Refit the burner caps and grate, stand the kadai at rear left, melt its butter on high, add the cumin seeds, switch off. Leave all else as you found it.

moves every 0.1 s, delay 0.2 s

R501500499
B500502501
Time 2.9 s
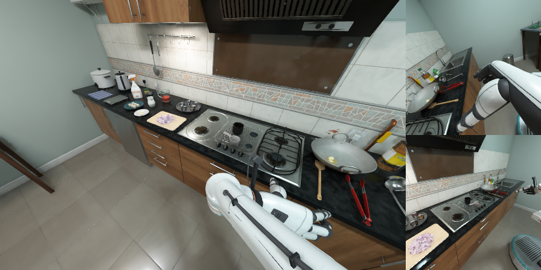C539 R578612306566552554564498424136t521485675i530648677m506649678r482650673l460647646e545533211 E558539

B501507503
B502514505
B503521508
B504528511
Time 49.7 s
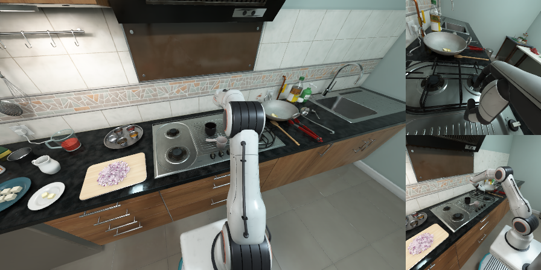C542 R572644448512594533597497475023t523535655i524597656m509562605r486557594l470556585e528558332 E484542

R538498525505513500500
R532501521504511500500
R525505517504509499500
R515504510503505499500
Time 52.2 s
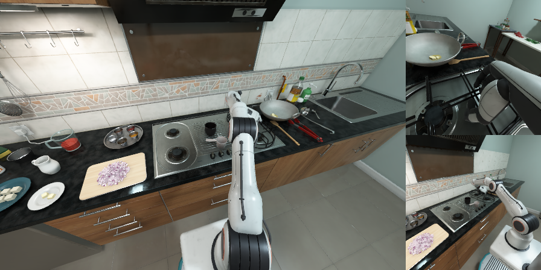C542 R593657461520591537588500452023t524535655i524597656m509562605r486557594l470556585e536583349 E484542

Rt500503500i500497500
Rt501505500i501495500
Ri501495500
Rt501503500i501495500
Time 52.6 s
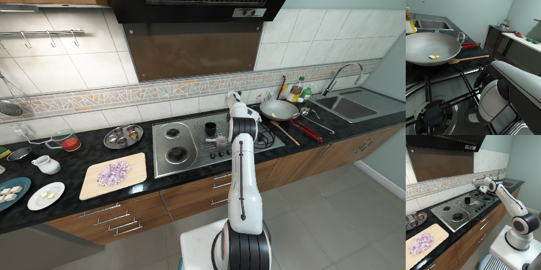C542 R593657461520591536588500452019t524538655i524594657m509562605r486557594l470556585e536582348 E484542

Rt500502500i500495500
Rt500502500i500495500
Rt500503500i500495500
Rt500503500i500498500
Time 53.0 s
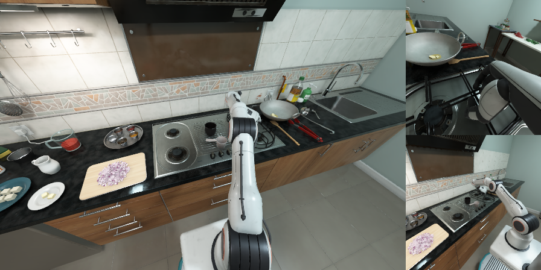C542 R593657461520591536588500452013t525541655i525589657m509562605r486557594l470556585e536583348 E484542

Rt500504500i500500499
Rt500504500
Rt500504500
Rt500499500i500499500
Rt500502498i501496498m500500499r500500498l500500498
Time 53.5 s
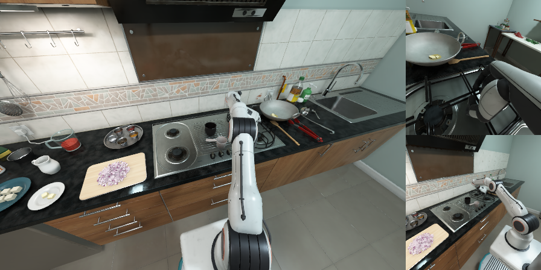C542 R593657461520591536588500452007t525547655i525588657m509562605r486557594l470556585e536583349 E484542

Rt500505497i501492497m500500495r500500496l501500496
Rt500508496i501491496r500500496
Rt500507497i501494497m500500495r500500496l501501496
Rt500508497i501494498m500500496r500500496l501501496
Rm500500496r500500496
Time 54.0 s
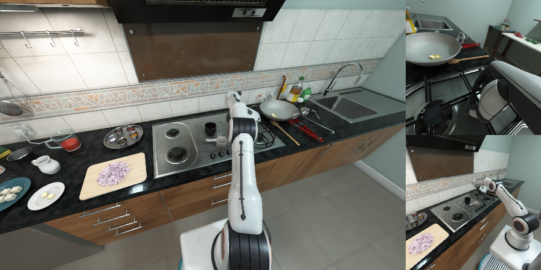C542 R593657461520591536588500452003t525548653i526583655m509562600r486557590l470556581e536583349 E484542

Rm500500496r499501496l500501497
R499499498t500508497i501494498m500500496r499501496l500501497
R499495498m500500496r500501496l500501497
R499487498m500500496r500501497l500501497
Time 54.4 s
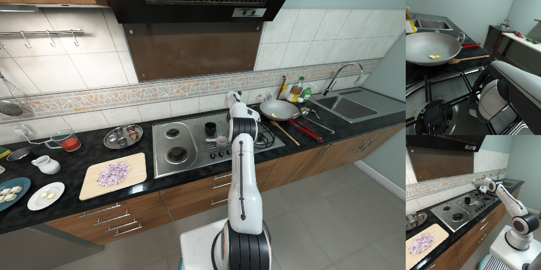C542 R593657461520591536588500452002t526549654i526583655m509562595r486558584l470558576e536583348 E484542

R499471499m500501496
R498456499t500508497i501493497r499502498l500501498
R491447497
R481451493
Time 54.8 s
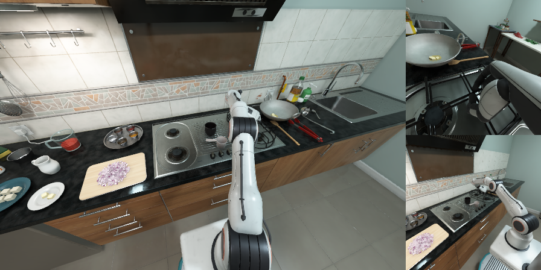C542 R593650461520591537588500452002t524550654i526583656m509563590r486558581l469559573e535580347 E484542

R466466489t502508497m500501499r500502499
R454483485
R447494483
R447497483
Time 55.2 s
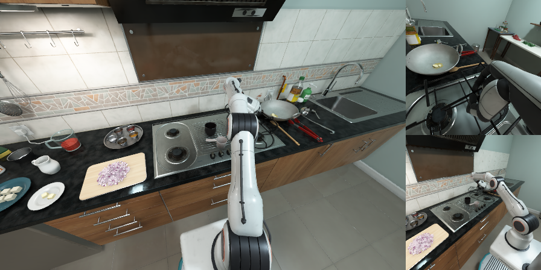C542 R579633457520591537588500452002t524550654i526583656m509564589r486561579l469559572e530571342 E484542

R446498482
R446498483
R446498483
R447498483
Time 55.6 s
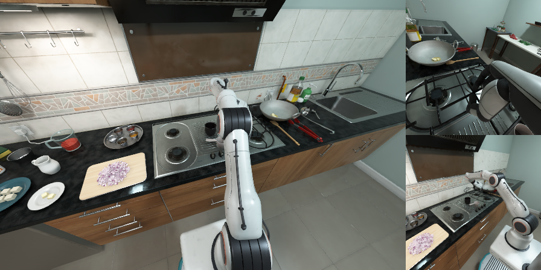C542 R556633451520591537588500452002t524550654i525583656m509564589r486561579l469559572e520564336 E484542

R447498482
R448498482
R447498483
R447498483
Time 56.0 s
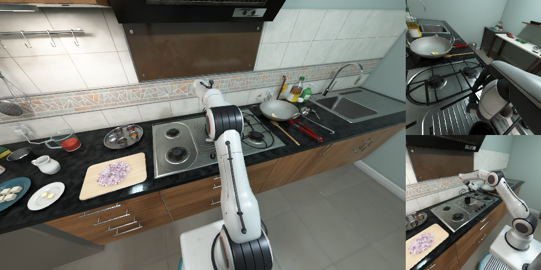C542 R536633445520591537588500452002t524550654i525583656m509564589r486561579l469559572e512561333 E484542

R448498483
R447499483
R448498484
R447498484
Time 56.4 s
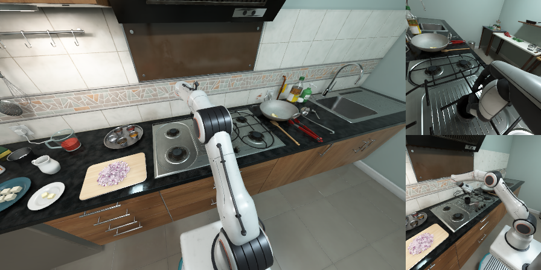C542 R513633438520591537588500452002t524550654i525583656m509564589r486561579l469559572e503562330 E484542

R447499483
R449499483500500500500
R448498483
R448498484t503508496
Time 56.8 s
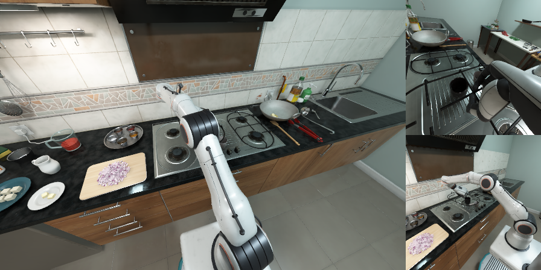C542 R487633431520591537588500452002t524550655i525583656m509564589r486561579l469559572e492567329 E484542

R450501484
R451506484500500501500
R457516486
R464526489
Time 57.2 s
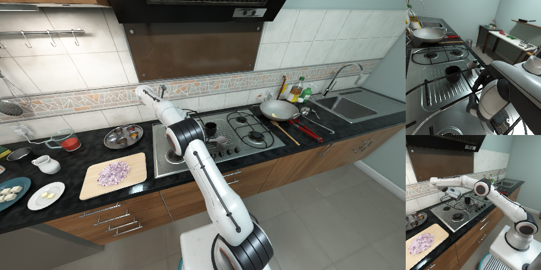C542 R467633425521591537588499452002t525550654i525583656m509564589r486561579l469559572e481576330 E484542

R478535493
R489537496
R496531497
R500518499
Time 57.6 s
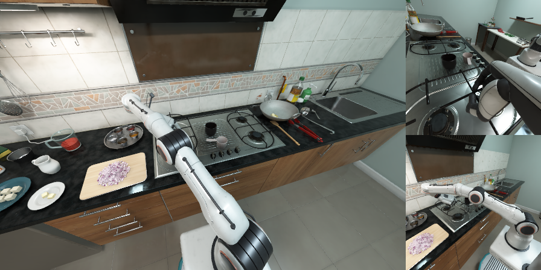C542 R453646421521591536587499452002t525550654i525583656m509564589r486561579l469559572e474586331 E484542

R502506499
hold
hold
hold
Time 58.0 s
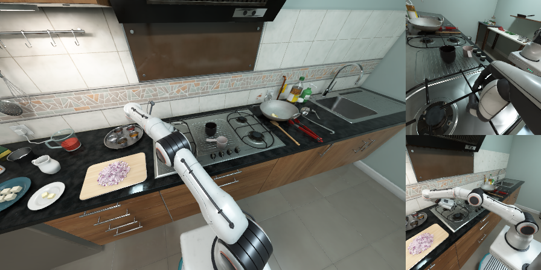C542 R452654421521591537588500452002t525550654i525583656m509564589r486561579l469559572e474587331 E484542

hold
R502498500
R503497500
R503497499
hold
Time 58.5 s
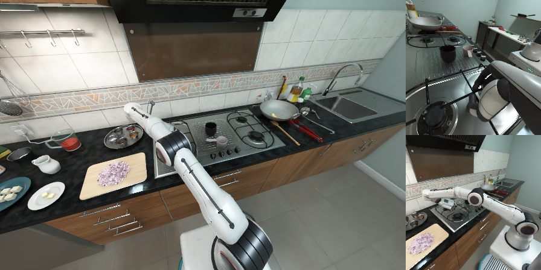C542 R453654421520591536588500452002t525550654i525583656m509564589r486561579l469559572e474587331 E484542

hold
hold
R501504499501500500500
R501511499502501500500
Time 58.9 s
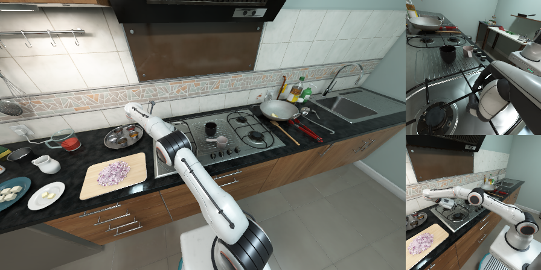C542 R453654421520591536588500452002t525550654i525583656m509564589r486561579l469559572e474586331 E484542

R501515499502501500500
R501513499
R501510499
R501508498501500501500
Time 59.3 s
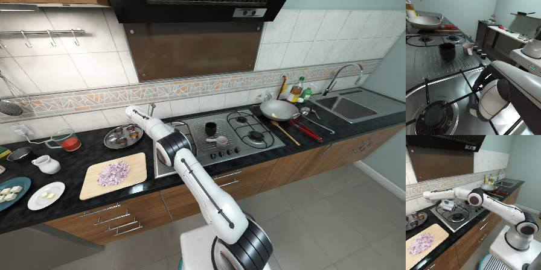C542 R453660421521590538587501451002t525550654i525583656m509564589r486561579l469559572e474588331 E484542

hold
R501498499
hold
hold
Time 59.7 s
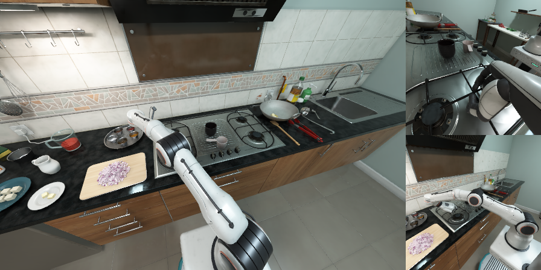C542 R453663421520590539587501451002t525550654i525583656m509564589r486561579l469559572e474588331 E484542

R501500499499500501500
R500501499
R501502499
R501502499
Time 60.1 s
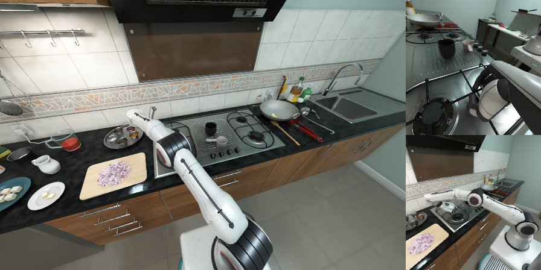C542 R452663421520590538587502451002t525550654i525583656m509564589r486561579l469559572e474589331 E484542

R501501499
hold
hold
R502500499493500504500t501504499i501496499
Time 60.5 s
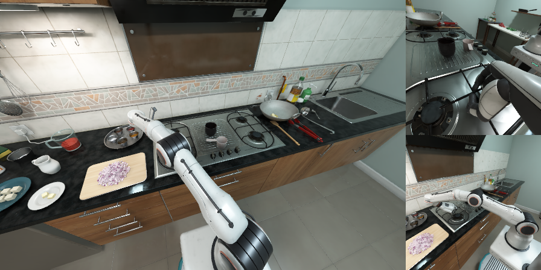C542 R452665422520590538587502451002t525550654i526583656m509564589r486561579l469559572e473589332 E484542

R502499500487500506500t499500500i500499500
R502499501490501505500t500499500i500501500
Rt500499499i500501499
Rt501498499i500502499
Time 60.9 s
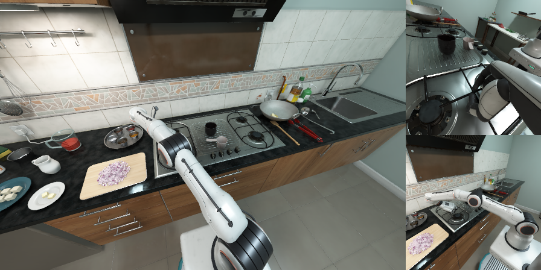C542 R452665421515595528587501451003t525549654i525584657m509564589r486561579l469559572e475594335 E484542

Rt501497500i500502500
Rt500491501i499509500m500498506r500498505l501498505
Rt499491501i498511500m500497510l500498504
Ri499507500m500498511r500498509l501498508
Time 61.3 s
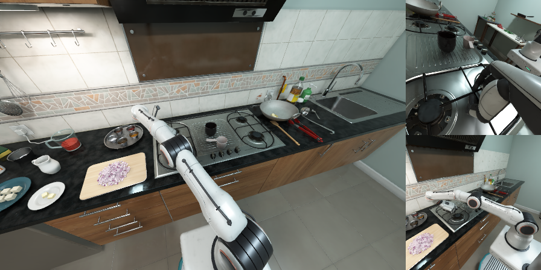C542 R452665421514595526587501450008t526546654i525587656m509564589r486561580l469559572e475595335 E484542

Rt499498500i500501500m500500509r500498507l500499505
Ri500499500m500500506r500500505l500500502
R502497499r500500503l500500502
R502490499m500500502r500500503l501500502
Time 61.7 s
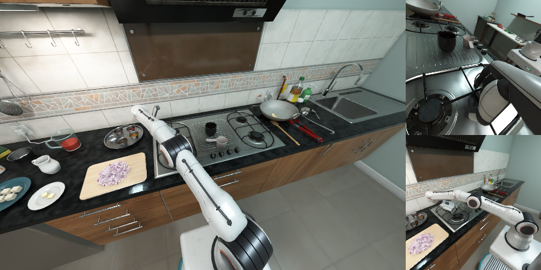C542 R452665421514595526587501450019t524538655i524595656m509562603r486558590l469556580e475595335 E484542

R501481499l501500502
R500468498r500499502l501500502
R500459496
R499457494l500499502
